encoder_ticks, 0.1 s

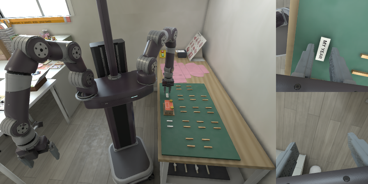R joints 38 11 43 93 0 34 -38, 340 -410 1034, 0 0 -100, 0 100 0, 94. L joints 123 40 42 98 -3 0 -141, -101 440 859, 0 0 -100, 36 93 0, 31. Torso joints 819. Base. Camera 792 -99 1621, -77 23 -59, 33 94 -5
2484,2174,2536,3101,2048,2431,1612,94,3443,2500,2525,3168,2015,2047,445,31,819,0,0,2048

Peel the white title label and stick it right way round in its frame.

2484,2179,2517,3114,2048,2431,1612,94,3433,2490,2564,3137,2010,2049,443,31,816,0,0,2048
